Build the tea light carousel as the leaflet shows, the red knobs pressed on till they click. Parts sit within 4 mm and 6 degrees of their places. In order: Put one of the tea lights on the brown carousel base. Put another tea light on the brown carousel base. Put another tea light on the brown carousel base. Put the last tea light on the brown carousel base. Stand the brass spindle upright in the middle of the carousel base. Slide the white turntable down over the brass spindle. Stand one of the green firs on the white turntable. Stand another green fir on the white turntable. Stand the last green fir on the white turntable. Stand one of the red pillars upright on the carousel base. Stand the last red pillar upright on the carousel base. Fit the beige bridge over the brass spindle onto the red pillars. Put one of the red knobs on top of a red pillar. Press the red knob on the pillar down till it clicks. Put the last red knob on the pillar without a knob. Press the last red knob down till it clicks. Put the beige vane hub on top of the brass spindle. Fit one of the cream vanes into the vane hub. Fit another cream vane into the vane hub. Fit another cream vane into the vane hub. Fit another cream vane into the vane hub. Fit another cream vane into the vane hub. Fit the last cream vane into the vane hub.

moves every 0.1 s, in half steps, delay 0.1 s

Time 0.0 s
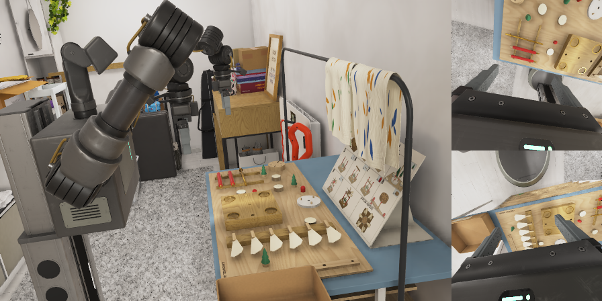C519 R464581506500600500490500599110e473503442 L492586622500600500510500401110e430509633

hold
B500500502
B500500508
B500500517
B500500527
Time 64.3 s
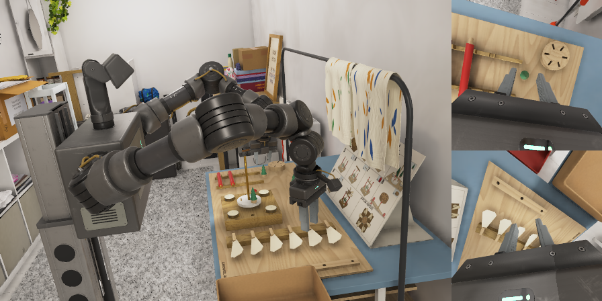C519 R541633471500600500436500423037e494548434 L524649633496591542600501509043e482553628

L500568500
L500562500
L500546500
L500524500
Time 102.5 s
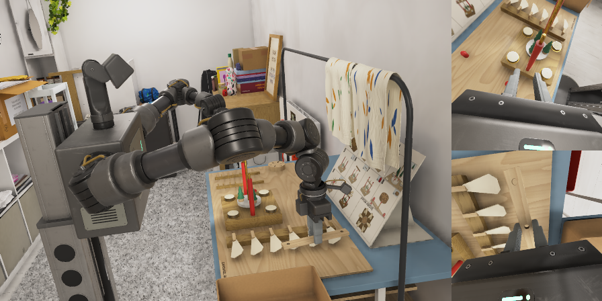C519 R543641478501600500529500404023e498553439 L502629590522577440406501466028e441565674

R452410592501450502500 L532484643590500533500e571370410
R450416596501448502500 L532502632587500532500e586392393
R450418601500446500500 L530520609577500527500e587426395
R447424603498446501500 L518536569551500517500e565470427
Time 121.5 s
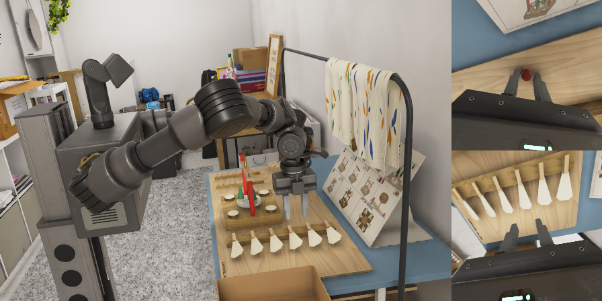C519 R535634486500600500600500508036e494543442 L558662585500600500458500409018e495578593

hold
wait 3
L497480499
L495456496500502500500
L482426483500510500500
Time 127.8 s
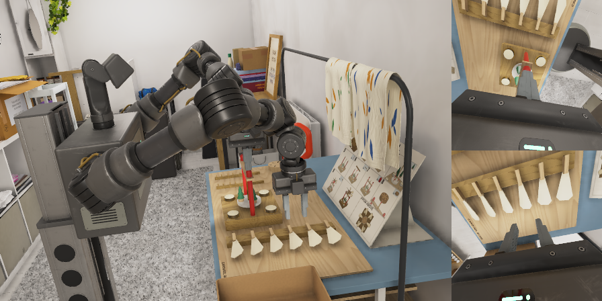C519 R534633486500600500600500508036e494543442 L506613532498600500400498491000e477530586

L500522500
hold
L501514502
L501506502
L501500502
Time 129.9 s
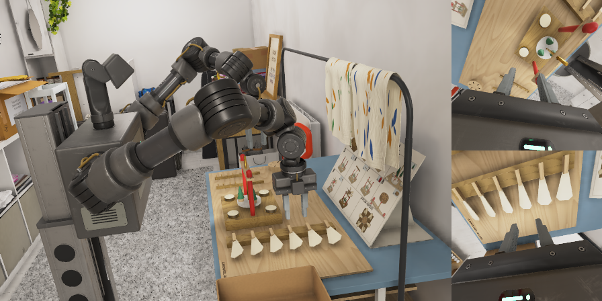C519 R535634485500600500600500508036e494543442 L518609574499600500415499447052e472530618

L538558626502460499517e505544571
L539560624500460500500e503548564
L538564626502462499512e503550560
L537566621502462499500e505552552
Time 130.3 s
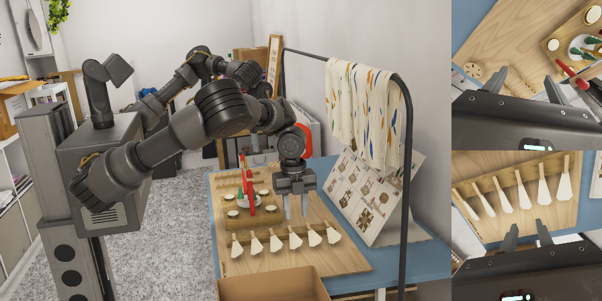C519 R535634485500600500600500508036e494543442 L524619595499600500430499429076e473537628

L538566623502462499506e504554547
L537568621502462499500e507556541
L537570621502462499500e508560535
L536574619501462497500e514562526
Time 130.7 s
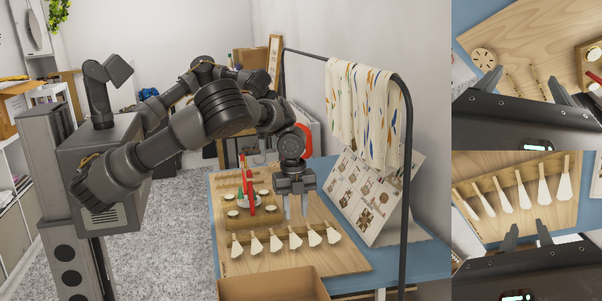C519 R535634486500600500600500508036e494542442 L532634622499600500453499412094e475550639

L536574615501462497500e520578520
L535572606501466497500e524576508
L529568590502470499500
L522554560502480499500
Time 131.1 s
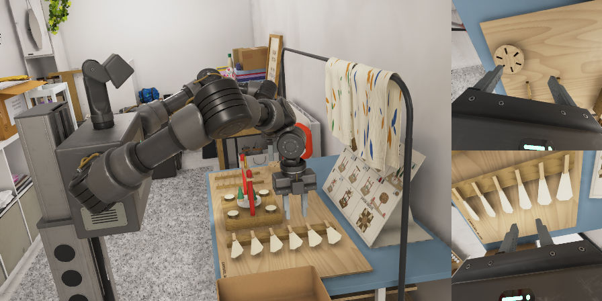C519 R535634486500600500600500508036e494543442 L538648644499600499476499403094e479565640

L512538530
L506520510
L501508502
hold
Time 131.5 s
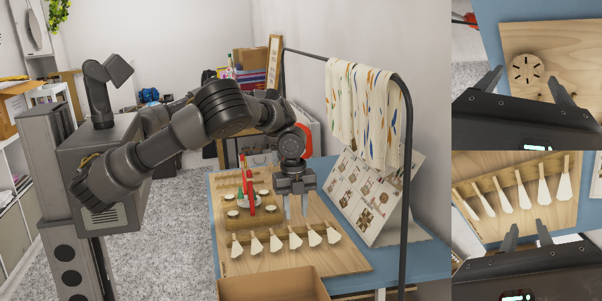C519 R535634486500600500600500508036e494543442 L540655651500600500482500402094e481570640

hold
L500498500500498500500
hold
hold
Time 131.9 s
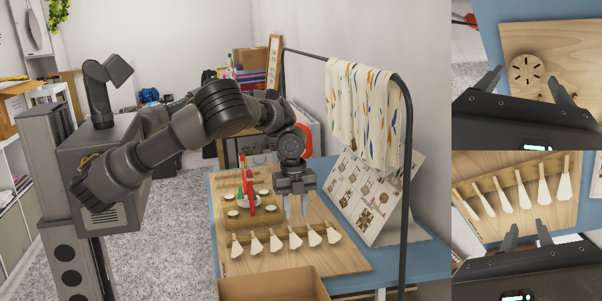C519 R535634486500600500600500508036e494543442 L540655650500600500483500402094e480569640

L502514499
L502530499
L500538500e503534505
L500534500e503536505
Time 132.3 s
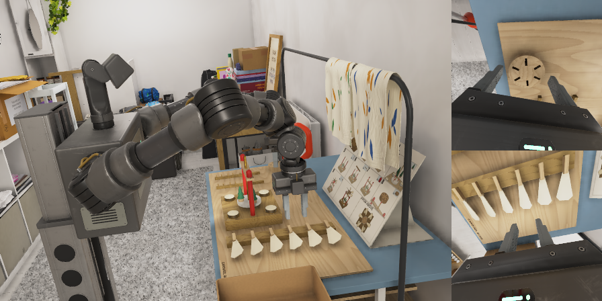C519 R535634486500600500600500508036e494543442 L541659650500600500483500401094e481573640

L500522500
hold
hold
L499498498500500500468
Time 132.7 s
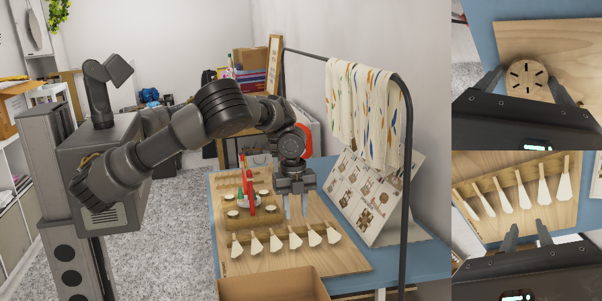C519 R535634486500600500600500508036e494543442 L541663650500600500483500401094e482576640

hold
hold
hold
hold
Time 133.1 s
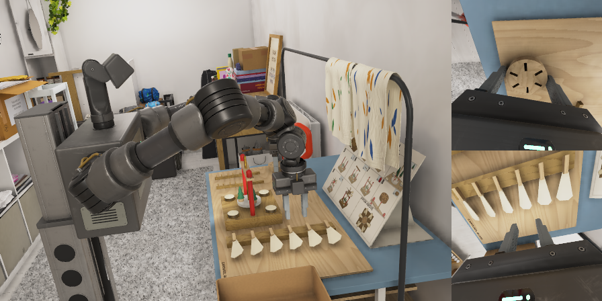C519 R535634486500600500600500508036e494543442 L541663650500600500483500401075e481576640

hold
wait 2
R481502507 L499478498
R461504518500500500497 L497452495499502498500
R430510531503500501500 L490418478499512498500
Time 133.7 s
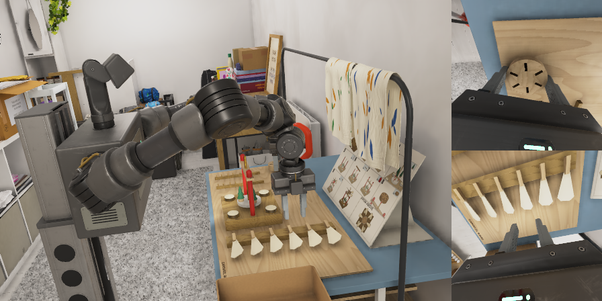C519 R532634487500600500600500508035e493542442 L541659650500600500483500402075e481573641

R405514541504500500494 L481398455500522500500
R387520546 L474390429500532500500
R382526549504500500500 L466396410501540502500e469414501
R380534550 L462408396501548502500e472412489
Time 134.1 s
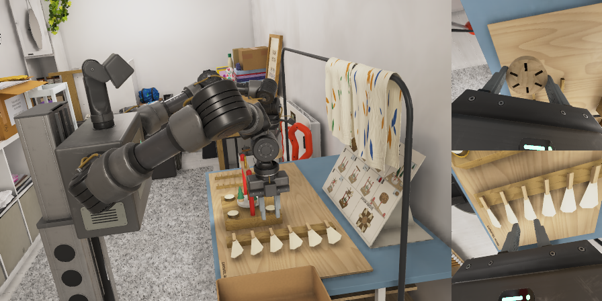C519 R512638495501600502600499508029e493543440 L536639638501600500464501407075e475559643

R385540550504500502500 L458418389499552503500e474414478
R401550542504500502500 L456426383498554501500e478422474
R423556535504500502497 L454432380498554501500e482432469
R452552521503500501497 L454438375498556501500e488440463
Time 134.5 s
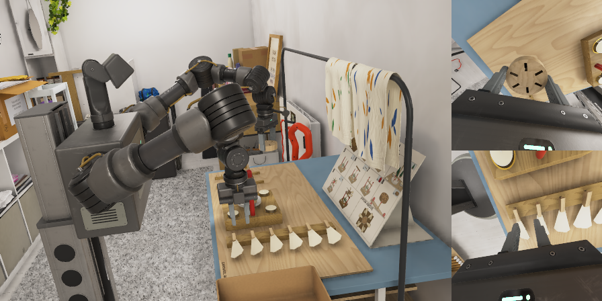C519 R492647504500600504600499508029e497547447 L528624616501600500434501425075e471543638

R478540510503500501497 L454442375499556503500e489440450
R496522500 L452446374501558502500e490436440
R499510498500500500500 L450448370501560502500e491440434
L449452369500560500500e493450433
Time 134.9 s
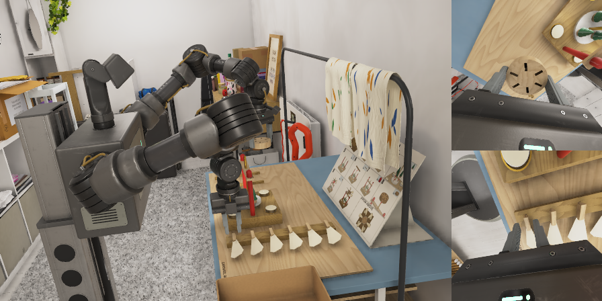C519 R489652505500600506600499508026e499551449 L519614592501600501411501455075e469531628

L450456370498560501500e495458429
L450462370498560501500e498462426
L452464369499560503500e499464420
L454472375499556503500e499472420
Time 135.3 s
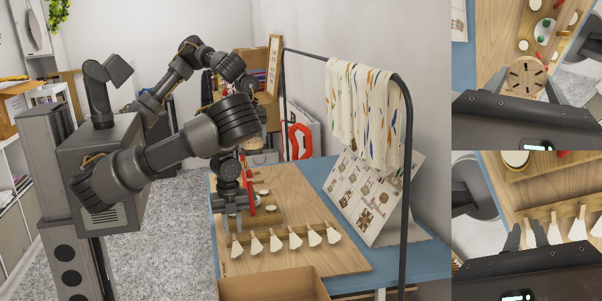C519 R489652505500600505600499508026e499551449 L510606568500600501400501493075e468524614

L460480390498550501500
L470498424498536501500
L482510457498520501500
L492512484500508500500
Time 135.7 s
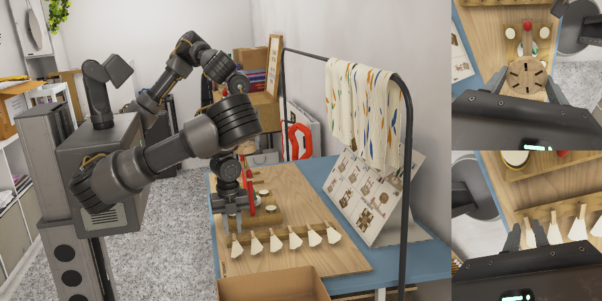C519 R489652505500600505600499508026e499551449 L504604551500600501402500519075e469521603

L500506496
hold
hold
hold
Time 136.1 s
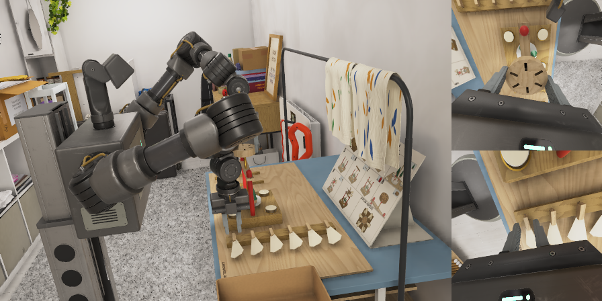C519 R489652505500600505600499508026e499551449 L504605551500600501402500520075e469522602

L500502500
L500506500
L500510500
L500512500
L500512500
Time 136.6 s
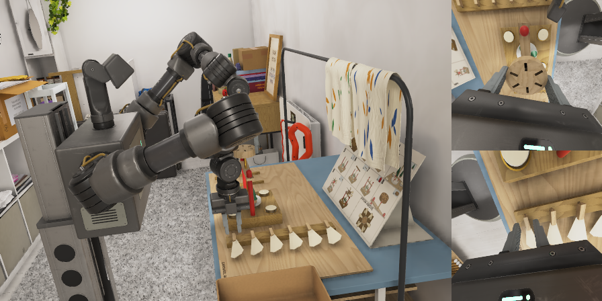C519 R489652505500600505600499508026e499551449 L504607551500600501402500520075e470523602

L500512500
L500512500
L498512501
L498512501
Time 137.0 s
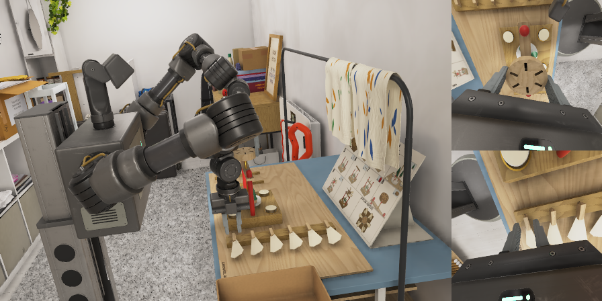C519 R489652505500600505600499508026e499551449 L504609551500600501402500520075e471524603

L500512500
L500510500
L500506500
hold
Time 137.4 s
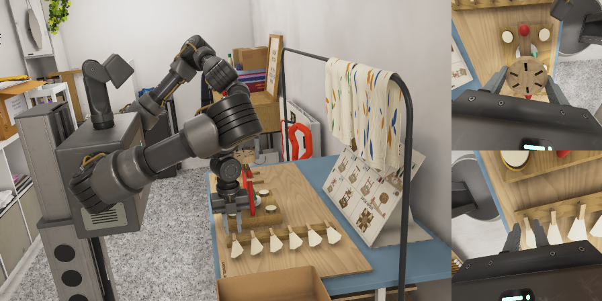C519 R489652505500600505600499508026e499551449 L504612551500600501402500520075e472525603

L499500498
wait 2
R500512500503500501500 L500500500
R501524497506500501500
R501532497506500501500
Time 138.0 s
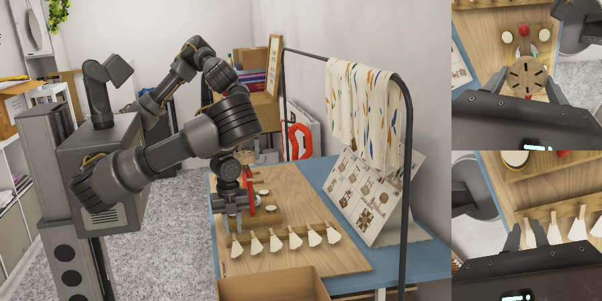C519 R489654505500600506600499508026e500554448 L504612551500600501402500520075e472525603

R501528497
R498518501
hold
hold
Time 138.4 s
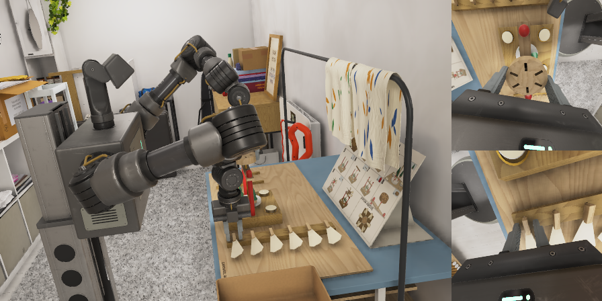C519 R489658504500600508600500508026e501557448 L504612550500600501402500520075e472525603

R500500500500500500473 L500500500498500501513
hold
hold
hold
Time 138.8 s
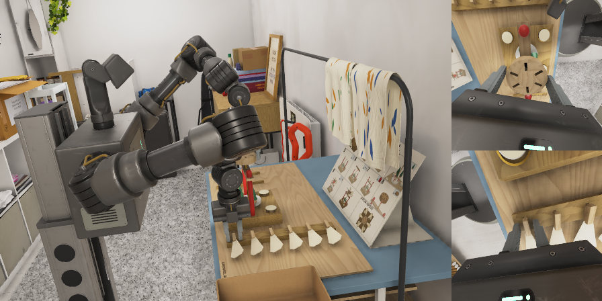C519 R489659504500600508600500508018e501557448 L504612551500600500402500520088e473526603

hold
hold
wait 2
R500480500e492476498 L500480500
R500458500 L499460503
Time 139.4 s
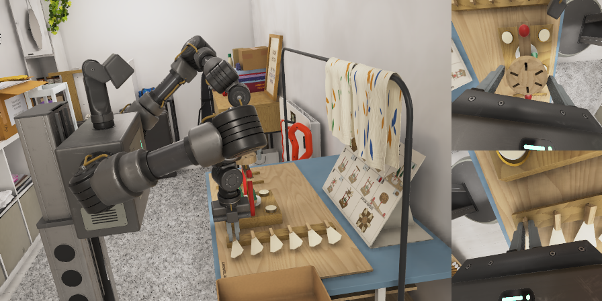C519 R489658504500600508600500508009e501556448 L504612551500600500402500520088e472525603

R502428506500506500500 L497438514
R502408518500512500500 L494434532
R505392535498524501500 L493446571e456466550
R511382550497534502500 L491470605
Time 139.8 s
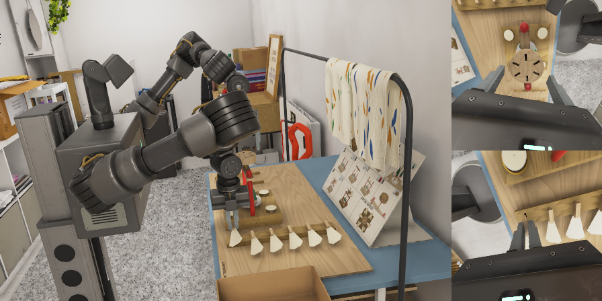C519 R490644506500600508600500503009e495544447 L504601554500600500402500520088e466519607

R513380565495546503500 L490494630
R514382574496552505500e458426557 L489514635
R516390580496556505500 L490526632
R520394582495560503500 L490534630e463522595
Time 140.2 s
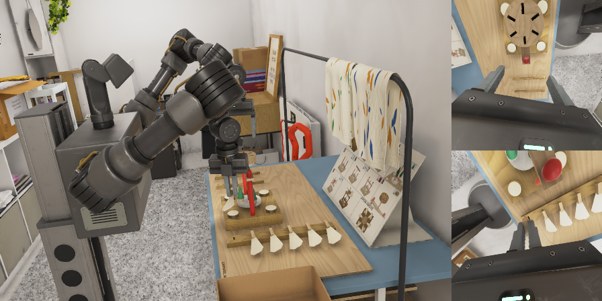C519 R492621519500600506596502472009e487529457 L502600579500600499402500520088e458520628

R518398588495564503500 L489538628
R518406591494566502500 L491542627
R517424594496566500500 L490548625
R517450586496560500500e460482604 L492552621e466540576
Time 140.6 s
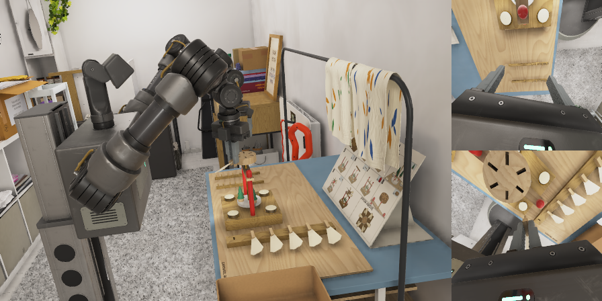C519 R495602536499600502576502435009e479522476 L500608603500600499402500520088e451527645

R513486558497540499500e471492573 L491552608
R507514526497520499500e490502537 L493548590
R502520503500506500500e505506508 L495542555
L498532527
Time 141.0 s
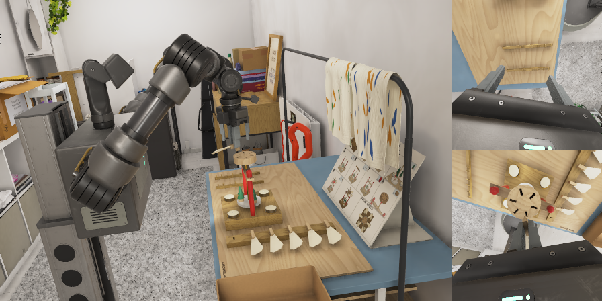C519 R497599546500600500558500418009e476521485 L498618623500600499402500520088e446534656

L500520507
R500500500 L499506503
hold
hold
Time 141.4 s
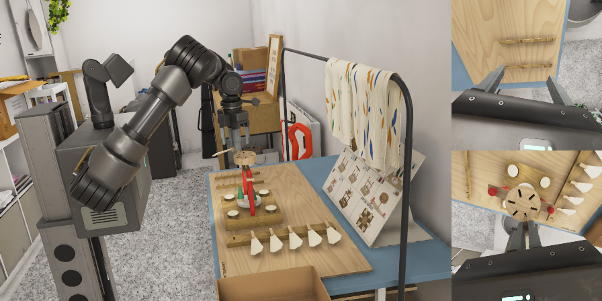C519 R498600546499600500557500418009e476521485 L498621625500600500402500520088e446536657

hold
R499502498
R499506498
R498510501
R500512500501500497500
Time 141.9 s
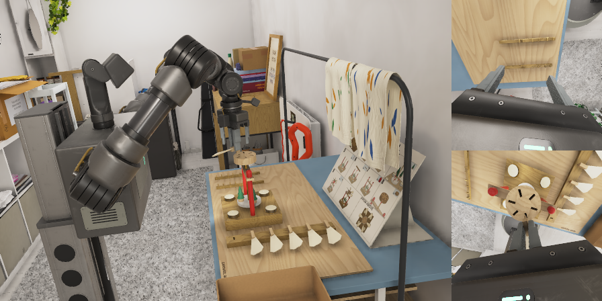C519 R497601546500600500558500418009e477522485 L498621626500600500402500520088e446536657

R500514500
R499514498
R500512500
R500512500
